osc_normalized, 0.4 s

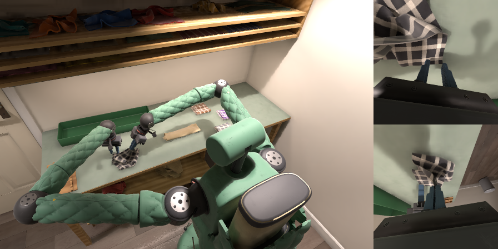R 592 315 98, 0 55 -83, -100 -2 -1, 2. L 666 415 29, 0 0 -100, 40 92 0, 29. Base. Camera -263 420 1045, 64 -36 -68, -45 -89 4

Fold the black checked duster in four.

[0.000, 0.000, 0.000, 0.000, 0.000, 0.000, 1.00, -0.034, -0.044, -0.032, 0.001, 0.002, 0.388, 0.38, 0.000, 0.000, 0.000]
